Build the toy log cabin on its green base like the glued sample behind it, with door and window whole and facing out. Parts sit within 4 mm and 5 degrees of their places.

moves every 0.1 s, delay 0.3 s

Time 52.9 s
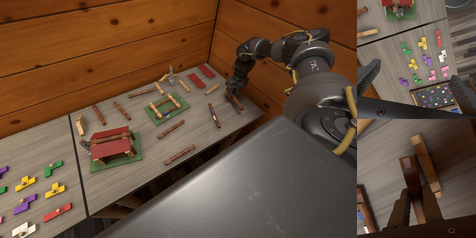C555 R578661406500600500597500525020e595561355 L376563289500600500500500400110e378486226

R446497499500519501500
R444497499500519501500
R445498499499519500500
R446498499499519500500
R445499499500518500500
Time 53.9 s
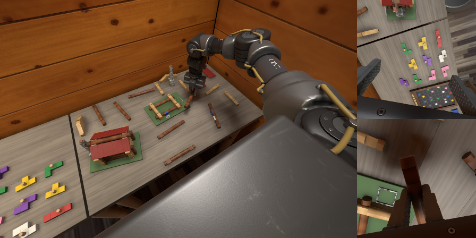C555 R519658405500600500590500457020e557566364 L376564289500600500500500400110e378486226

R451504499500518500500
R458506498499517500500e431506477
R469506499500515500500e442508475
R479503502501510500500e461508480
R490502502501505500500e480506488
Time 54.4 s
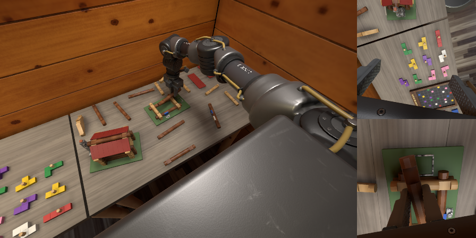C555 R491659405500600500570500429020e525570359 L376564289500600500500500400110e378486226

hold
hold
R501501500
hold
R500505499
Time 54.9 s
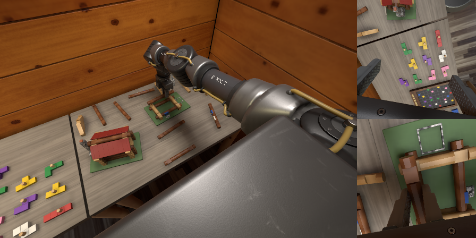C555 R481661405500600500558500418020e507573351 L376564289500600500500500400110e378486226

R501513498500501500500
R501516498
R500512500
R500507500
R500505500
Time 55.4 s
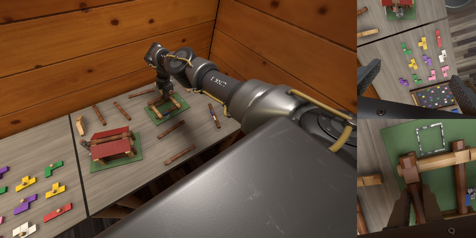C555 R481664404500600500557500418020e507575350 L376564289500600500500500400110e378486226

R500504500
R499503500
R500502500
R500501500
hold
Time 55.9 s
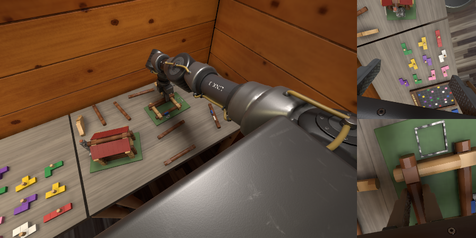C555 R481668404500600500557500418020e507578349 L376564289500600500500500400110e378486226

hold
R500501500500500500517
hold
hold
hold
hold
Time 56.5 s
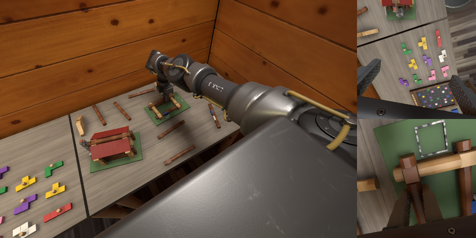C555 R481668404500600500557500418020e506578349 L376564289500600500500500400110e378486226

hold
R500495500
R500488500e508485510
R508480501e525473522
R520473502499500500500e542466528
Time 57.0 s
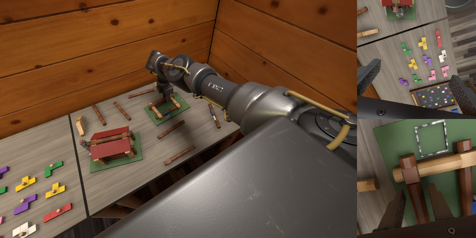C555 R481668404500600500557500418037e506578349 L376564289500600500500500400110e378486226

R534472502499497500500
R545478499500493500500
R552486494500487501500
R553492489499481501500
R553495486499478500500
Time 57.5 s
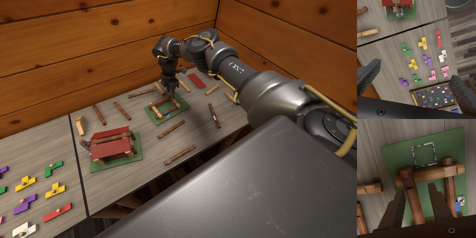C555 R491657405501600500559500420037e523565359 L376564289500600500500500400110e378486226

R551497483499477500500
R550499480499477500500
R550501477500477500500
R549503474500477500500
R547505472499477500500
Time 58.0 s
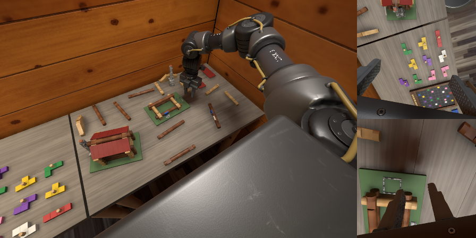C555 R518653399500600500584500446037e558556365 L376563289500600500500500400110e378486226

R545509470499476500500
R541512468500477500500
R534515469500478499500
R525518473499479500500
R517517481499482500500
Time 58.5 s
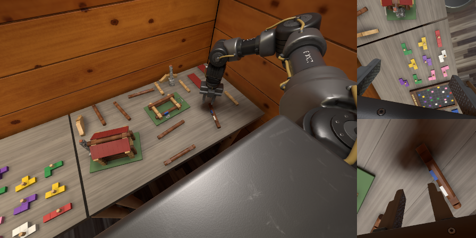C555 R543656384499600500599501487037e586554359 L376563289500600500500500400110e378486226

R510514490500488500500
R504509495500493500500
R501504498
hold
hold
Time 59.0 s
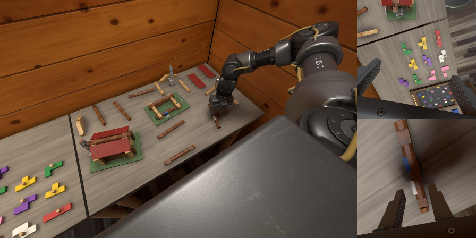C555 R554664374500600500598500518037e598557354 L376563289500600500500500400110e378486226

R499510501
R498521502501501500500
R499523501
R500518500
R500514500
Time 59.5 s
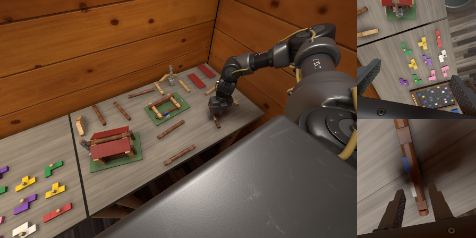C555 R554668374500600500598500519037e598558354 L376563289500600500500500400110e378486226

R500509500
R500504500
hold
hold
hold
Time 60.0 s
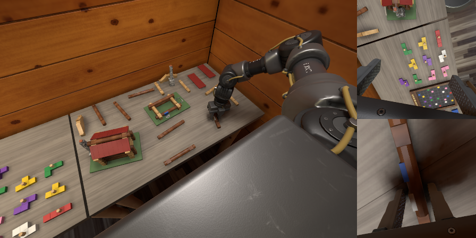C555 R554676374500600500598500518037e594563355 L376563289500600500500500400110e378486226

R500500500500500500477
hold
hold
hold
hold
hold
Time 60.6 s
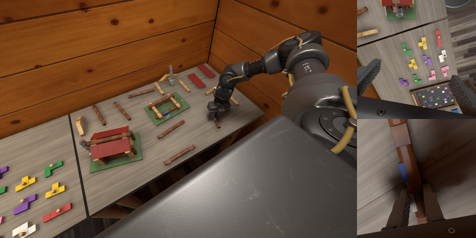C555 R554676374500600500598500518021e594564355 L376563289500600500500500400110e378486226

R500497500
R500493500
R498487500
R493481501
R486480502500497500500
R479483504500491499500
R473487505500484499500
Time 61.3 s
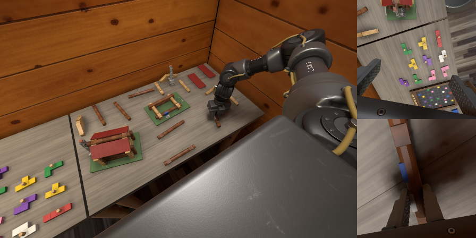C555 R553672374500600500598500518021e595562355 L376563289500600500500500400110e378486226

R471490505499478500500
R471493505499474500500
R471494505500473500500
R470495505500472500500
R470496506500472500500
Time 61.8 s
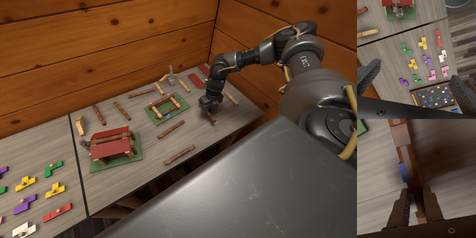C555 R541664376500600500590500543021e588558358 L376564289500600500500500400110e378486226

R471497506500473500500
R471497505500472500500
R471497505500473500500
R470497505500473501500
R470497506500472501500
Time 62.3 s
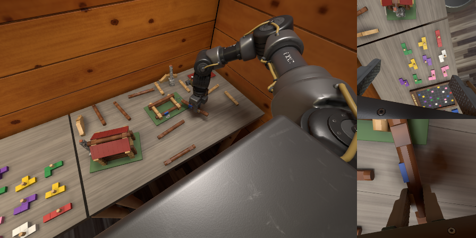C555 R525662379501600500557500582021e573557363 L376563289500600500500500400110e378486226

R470498506501472500500
R469499506501472500500e465494502
R471499505500473500500
R471498505500473500500
R471499505500473500500e471503498
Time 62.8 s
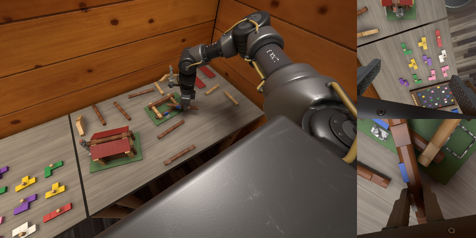C555 R509661382500600500509500600021e557555365 L376563289500600500500500400110e378486226

R473500505500473500500e474506497
R477500504500474500500
R482499503500478500500
R489499502500485500500
R495500501501492500500
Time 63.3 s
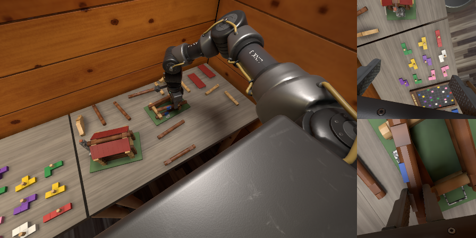C555 R494661385500600500459500591021e541555365 L376563289500600500500500400110e378486226

R498500500
hold
hold
hold
R500508500499500501500
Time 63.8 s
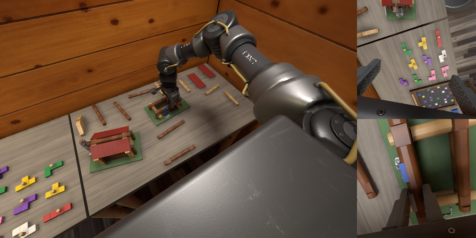C555 R489661386501600501443500582021e534555364 L376563289500600500500500400110e378486226

R500515500499499501500
R500515500
R500509500
R501505500
R501504499
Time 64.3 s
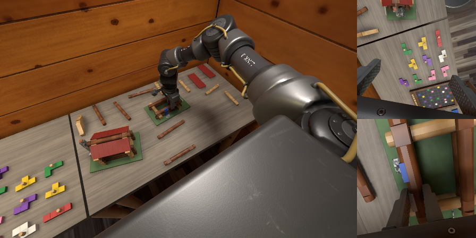C555 R489665386500600499442500581021e534557363 L376563289500600500500500400110e378486226

R500503499
R500503500
hold
hold
R500501500499500500515
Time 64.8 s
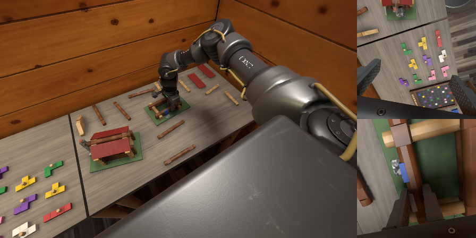C555 R489668386500600500442500581021e533560363 L376563289500600500500500400110e378486226

hold
R500501500500500500500
hold
R500498500
R500492500
R502486501
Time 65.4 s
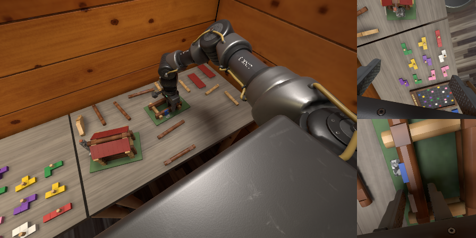C555 R489668386500600499442501581036e533560363 L376563289500600500500500400110e378486226

R511482509
R523481518500501500500e522492505
R534486524500506500500e529498505
R542493525500512500500e531499504
R545498524500518500500
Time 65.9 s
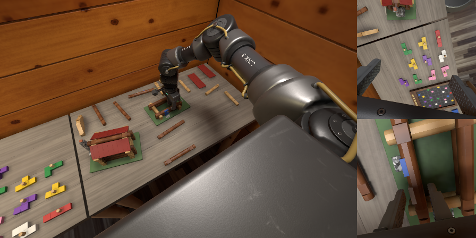C555 R491663387500600499442500582036e536556364 L376563289500600500500500400110e378486226

R546499522500523500500
R546499520500526500500
R547498518500527500500
R548499517500528500500
R549500515500527499500
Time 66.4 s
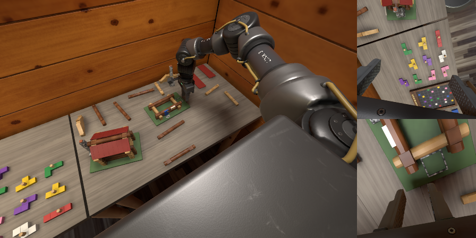C555 R512659400499600500464500593036e552556365 L376564289500600500500500400110e378486226

R549501513500526499500
R549501512500526500500
R550501510500527500500
R550502508500527500500
R551503506500527499500
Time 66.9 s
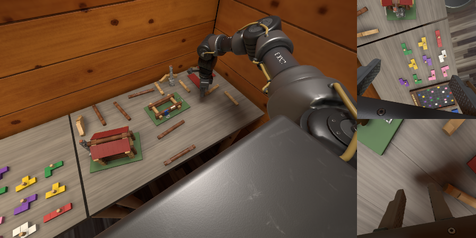C555 R538659408500600499513501599036e567558364 L376564289500600500500500400110e378486226

R551504505500526499500
R550505503500526500500
R548506500500527500500
R541507498500525500500
R534507497500523499500
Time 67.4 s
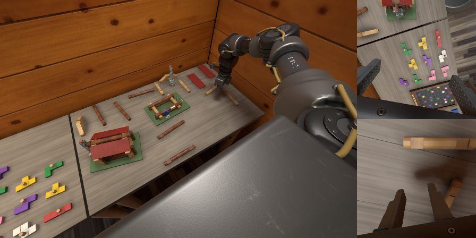C555 R565661413500600499559501581036e580561361 L376564289500600500500500400110e378486226

R523507497500517499500
R512506499500511500500
R505503500
hold
hold
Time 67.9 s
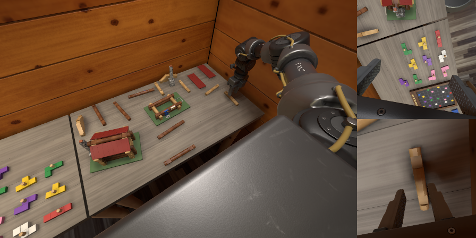C555 R585664412500600499587500548036e588566357 L376564289500600500500500400110e378486226

hold
R499511501501500499500
R499521502
R499523502
R499518501501500500500
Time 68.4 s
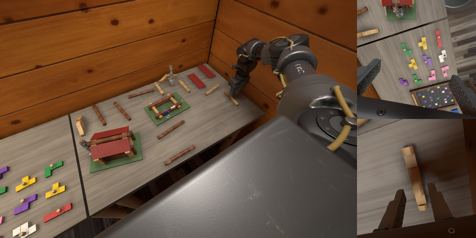C555 R586665412500600499590501545036e588567357 L376564289500600500500500400110e378486226

R500514500
R500509500
R500504499
hold
hold
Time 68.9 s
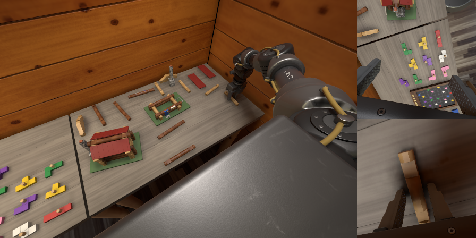C555 R586676412500600501590499544036e583574357 L376564289500600500500500400110e378486226

hold
R500500500500500500477
hold
hold
hold
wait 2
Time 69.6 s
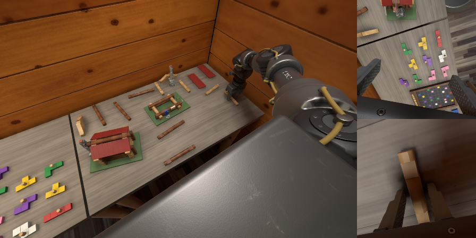C555 R586676412500600501590499544028e582575357 L376564289500600500500500400110e378486226

R500500500500500500493
hold
R500498500
R500492500
R497485499
R484478495500499500500
R469475491
R457479489499499500500
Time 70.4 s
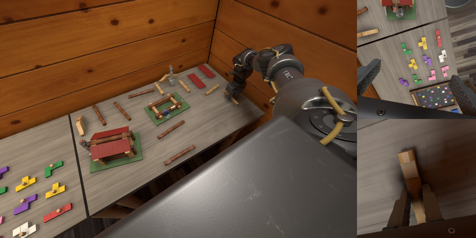C555 R586675412500600501590499544020e583574357 L376564289500600500500500400110e378486226

R450485487499498500500
R447490487
R446491487500498500500
R447493486500498501500e483495507
R449495486499498501500e478496508
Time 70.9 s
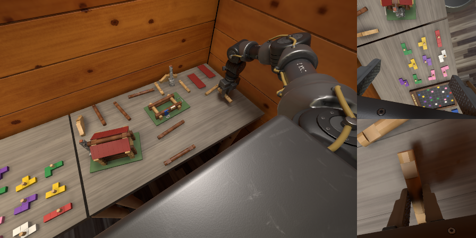C555 R569665408501600501589499546020e588565358 L376564289500600500500500400110e378486226

R448495486499498500500
R447496486500498500500
R445496486500498500500
R446497486499498500500
R447497487500498500500
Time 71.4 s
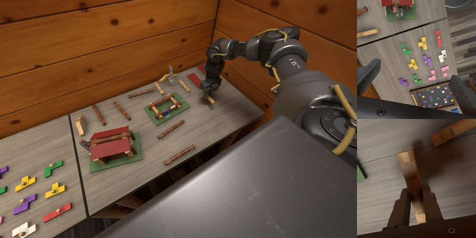C555 R541661401500600500587500549020e577563361 L376563289500600500500500400110e378486226

R448498487500498501500
R448499486500498500500
R448499486500498500500
R447498486500498500500
R448498487500498500500
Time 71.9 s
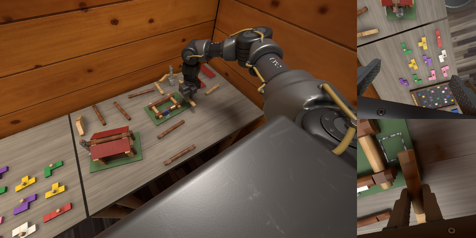C555 R512659394500600500585500553020e559564364 L376563289500600500500500400110e378486226

R447499486500498500500
R449499487500498500500
R455499488500498501500
R463500490
R476500494500499500500
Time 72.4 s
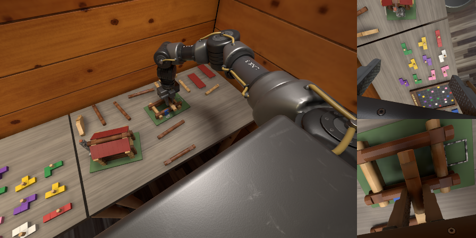C555 R484659386500600500583500556020e534566362 L376563289500600500500500400110e378486226

R486500496
R493499498
hold
hold
hold
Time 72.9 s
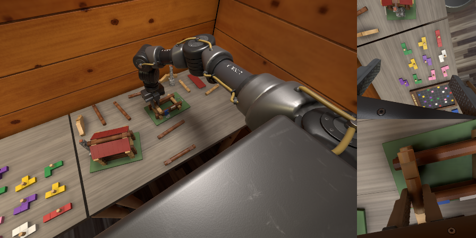C555 R467658382500600500582500558020e518567357 L376563289500600500500500400110e378486226

R501509501
R501516502501500500500
R500515502
R500508501
R501505500
